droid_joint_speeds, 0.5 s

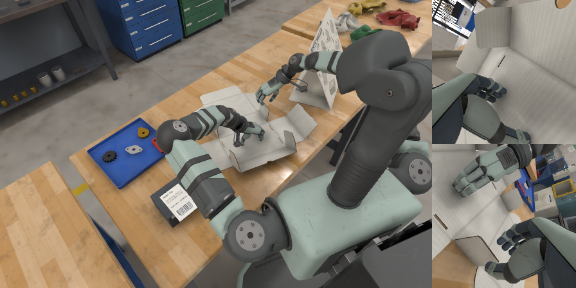R joints 122 23 30 72 -2 -46 -96, 612 -132 92, 23 1 -97, 2 100 2, 30, tips 12 18 104, 18 60 105, 4 61 105, -10 61 102. L joints 111 20 55 94 21 -21 -98, 495 -12 14, 10 -2 -99, 2 100 -2, 68, tips 11 1 104, 16 -78 106, 3 -80 105, -10 -81 102. Torso joints 616. Base. Camera -117 311 814, 62 -17 -76, -34 -94 -7

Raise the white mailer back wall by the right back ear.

[-0.24, -0.08, 0.00, -0.20, -0.09, -0.02, -0.07, 0.82, 0.000, 0.011, 0.000, 0.001, -0.015, 0.000, 0.000, -0.016, 0.000, 0.001, -0.019, 0.000, 0.00, 0.00, 0.00, 0.00, 0.00, 0.00, 0.00, 0.16, 0.000, 0.000, 0.000, 0.000, 0.000, 0.000, 0.000, 0.000, 0.000, 0.000, 0.000, 0.000, 0.000, 0.000, 0.000, 0.000]
